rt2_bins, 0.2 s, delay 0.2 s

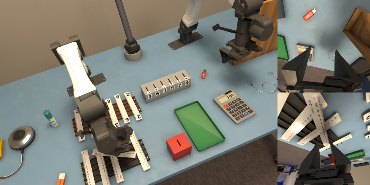R 499 -307 45, 19 29 -94, -82 57 1, 34. L 398 293 116, 11 -3 -99, 0 100 -3, 75. Camera 909 -316 781, -63 21 -75, 45 88 -13

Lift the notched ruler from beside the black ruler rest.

0 128 132 121 128 128 130 140 128 128 128 128 128 128 0
